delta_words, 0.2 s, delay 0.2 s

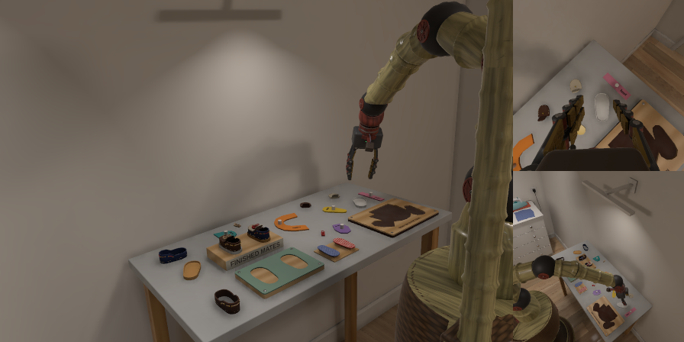R 339 443 1348, -5 93 36, 99 9 -10, 60. Base. Camera 559, -2 29 96, 100 7 0

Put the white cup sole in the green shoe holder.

R down 18 B500500500
